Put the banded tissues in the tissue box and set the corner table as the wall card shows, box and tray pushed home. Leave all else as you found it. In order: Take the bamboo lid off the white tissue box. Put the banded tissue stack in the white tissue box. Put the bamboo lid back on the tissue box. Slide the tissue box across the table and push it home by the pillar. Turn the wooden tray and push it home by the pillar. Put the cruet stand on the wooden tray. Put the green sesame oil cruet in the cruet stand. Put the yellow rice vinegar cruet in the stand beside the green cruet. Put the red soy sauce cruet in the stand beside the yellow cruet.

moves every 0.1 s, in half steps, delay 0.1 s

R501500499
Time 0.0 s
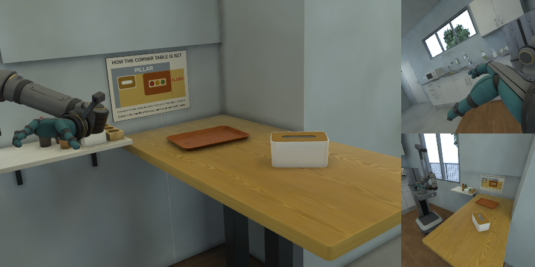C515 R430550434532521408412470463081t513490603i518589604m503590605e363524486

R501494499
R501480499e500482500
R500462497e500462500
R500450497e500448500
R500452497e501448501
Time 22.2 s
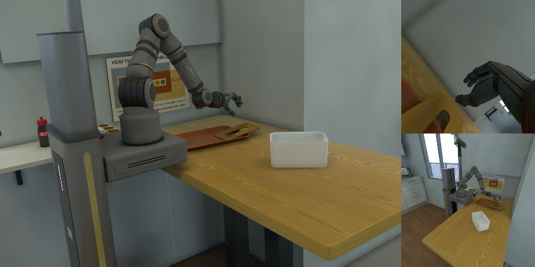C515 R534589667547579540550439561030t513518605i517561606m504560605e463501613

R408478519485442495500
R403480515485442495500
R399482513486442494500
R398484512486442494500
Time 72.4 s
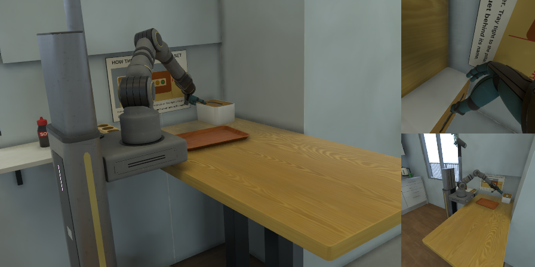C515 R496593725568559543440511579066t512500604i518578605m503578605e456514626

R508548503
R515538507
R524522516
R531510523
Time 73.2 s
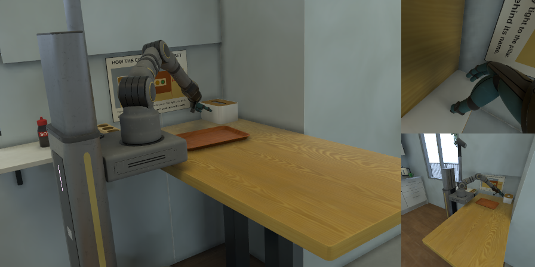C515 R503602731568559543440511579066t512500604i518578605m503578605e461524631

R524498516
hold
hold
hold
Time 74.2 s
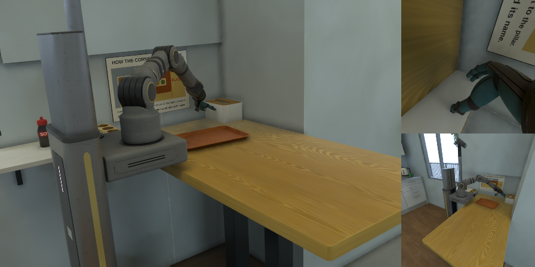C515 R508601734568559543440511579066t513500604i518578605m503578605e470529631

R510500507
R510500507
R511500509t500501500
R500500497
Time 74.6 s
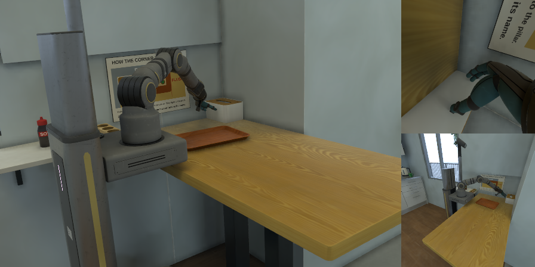C515 R509602736568559543440511579066t513499604i518578605m504578605e474531630

R503498494m499503501
hold
R503498497
hold
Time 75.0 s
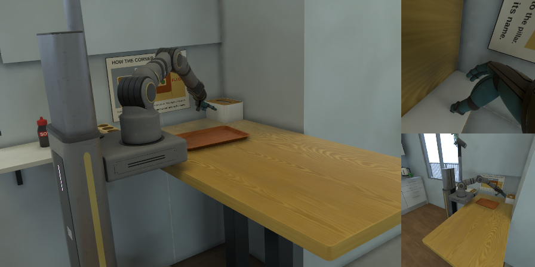C515 R509602735568559544440511579066t513500604i518578605m504579605e473531630

Rm499500500
hold
R502498496
R499498496
R493498490
R489498488
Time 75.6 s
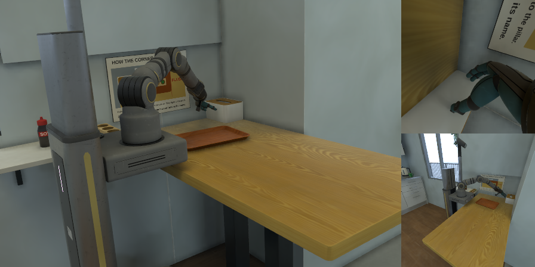C515 R509601735568559544440511579066t513500604i518578605m503579605e472530630

R486498486
R489498486
R493498490
hold
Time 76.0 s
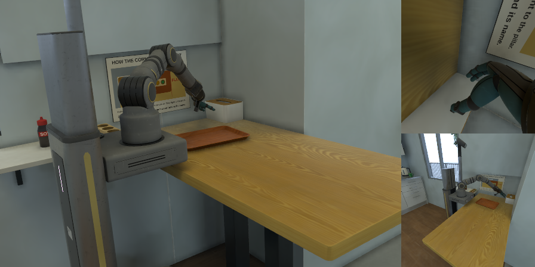C515 R506601733568559544440511579066t513500604i518578605m503579605e467528631

hold
hold
R488494490t500504500i500495500m501496500
R475488480498502504500t500510500i500489500m501491500
R463482461498504516500t500512500i500487500m500488500
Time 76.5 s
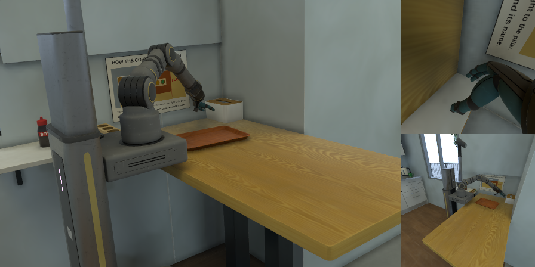C515 R506601732568559543440511579064t513501604i518577605m503578605e466527631

R462480442495508530500t500512500i500487500m500488500
R464480416492510544500t500511500i500495500m500488500
R470482396489510552500t500503500i500495500m500495500
R476484388487508553500t500503500m500496500e583432410
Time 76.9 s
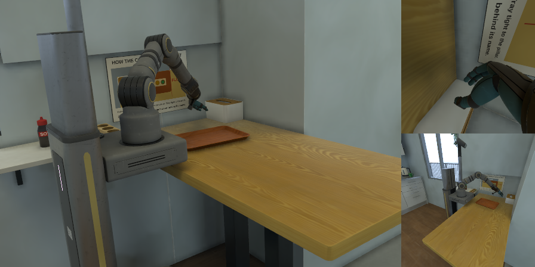C515 R499599724561569539442505581036t513515605i518563605m504564606e466517626

R480484386487508551500i500498500e576444409
R483486384485508551500t501514497i499492498m500494498e546450418
R488488377482508550500t500502500i500499500m500499500
R489492367476506553500
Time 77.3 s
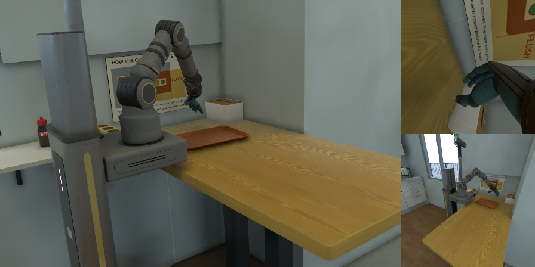C515 R495597705539586531446494584026t513520604i518559605m504559605e478506611

R491494363473506553500
R492500375472504549500
R494506395473504542500
R496514429477502531500
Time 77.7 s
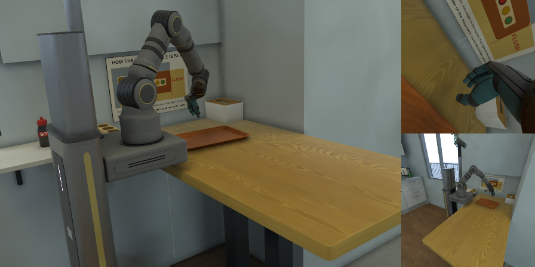C515 R492596682513598518452490587027t513520604i518559605m504559605e476498602

R500518456482500522500
R500514480490500512500
hold
R501502499497500503500
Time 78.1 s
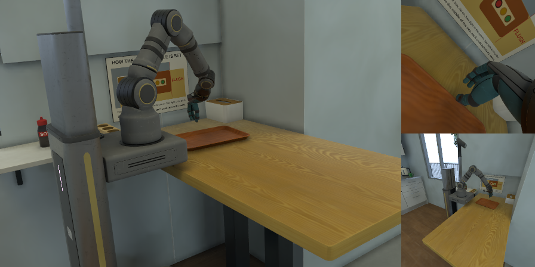C515 R491598672498600507454493588027t513519605i518559605m504559605e476498601

hold
hold
hold
hold
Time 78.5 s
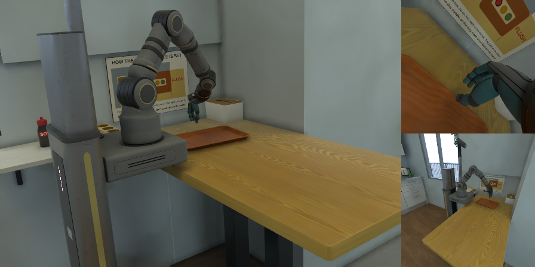C515 R491599672497600506454493588027t513519605i518559605m504559605e477499602

hold
hold
R501500501
hold
hold
R500498500
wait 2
R503510500
R506522500
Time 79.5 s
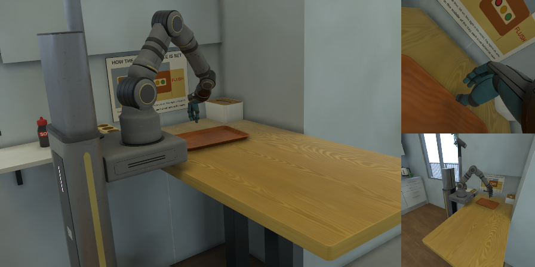C515 R491599673497600506454493588027t513519605i518559605m504559605e477499602

R508536500501502499500
R507544499
R504544499
R501540499
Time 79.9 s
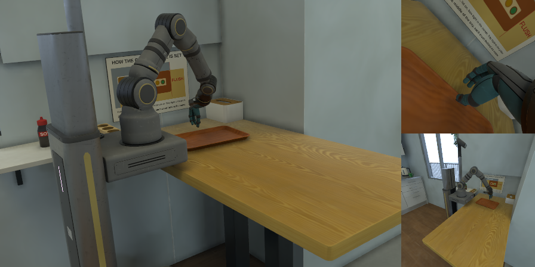C515 R492605673497600506454493589027t513519605i518559605m504559605e479501604

R500534500
R500528500
R501520499
hold
